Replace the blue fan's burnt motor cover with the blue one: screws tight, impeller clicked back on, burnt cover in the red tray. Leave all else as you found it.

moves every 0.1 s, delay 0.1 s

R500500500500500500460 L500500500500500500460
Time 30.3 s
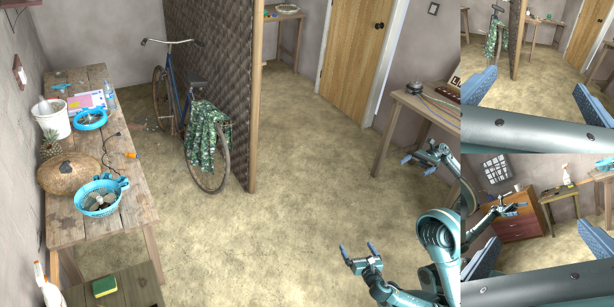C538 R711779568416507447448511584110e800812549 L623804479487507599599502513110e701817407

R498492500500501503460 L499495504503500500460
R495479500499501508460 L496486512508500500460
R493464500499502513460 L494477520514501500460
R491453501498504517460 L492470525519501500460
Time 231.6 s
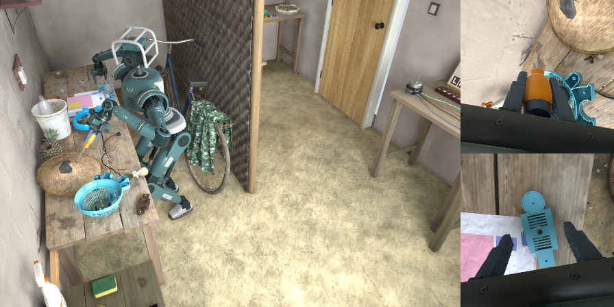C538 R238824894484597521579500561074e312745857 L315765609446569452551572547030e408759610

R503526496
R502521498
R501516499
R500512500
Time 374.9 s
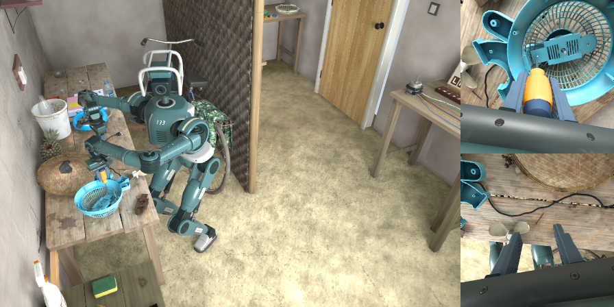C538 R322785634500600500434500576046e288751698 L337798577499600501420499440030e406746547

L500509500500520500500
L500509500500520500500
L500509500500522500500
L499510500500534500500
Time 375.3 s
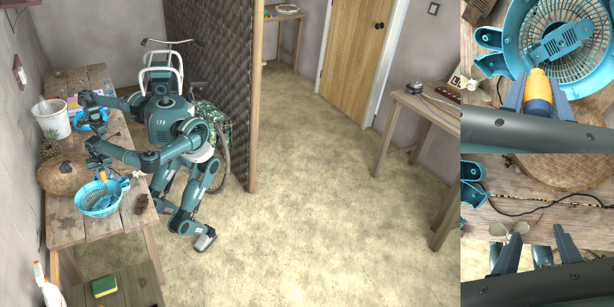C538 R322785634500600500434500575046e288751698 L337798577499600501408499461030e406747547

L499510500500547500500e499506500
L499510500500554500500e497506501
L499510500500556500500e499507500
L499510500500556500500e499507500
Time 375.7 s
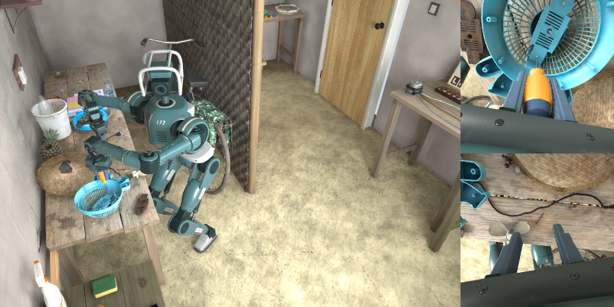C538 R322785634500600500434500576046e288751698 L336798577500600501404500526030e406748547

L499510501500554500500e499508500
L500510501500541500500e499506500
L500510501501528500500
L500510500501521500500
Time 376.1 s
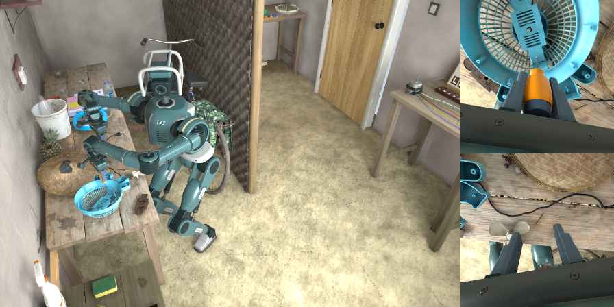C538 R322785634500600500434500576046e288751698 L336798577500600500440500580030e405749548

L500510501501520499500
L500510501500519499500
L500510501500522500500
L501510501501534500500
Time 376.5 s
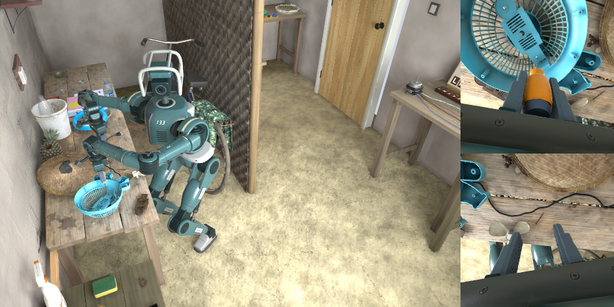C538 R322785634500600500434500576046e288751698 L336798577501600500463500593030e404749548

L500509501501544500500e501505499
L500507501500532499500
L500504500500514499500
L500500500
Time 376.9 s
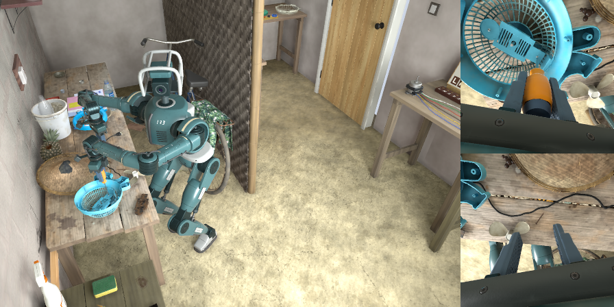C538 R322785634500600500434500576046e288751698 L336798577501600500508500600030e404750548

L500496500501498500500
L500495500500478500500
L500497499500458499500
L500500499500448499500e503496499
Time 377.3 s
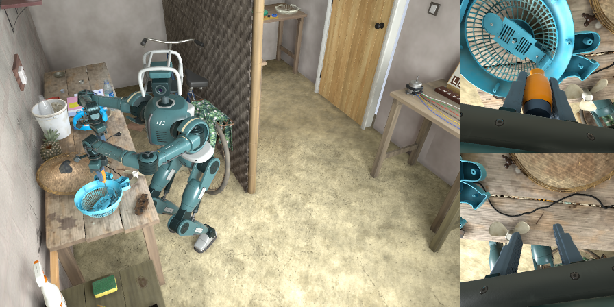C538 R321785634500600500434500576046e288751698 L336797577501600500487500599030e404749548

L501500500500446500500
L501500500500446500500
L501500499500446499500e503495499
L501500499500446499500
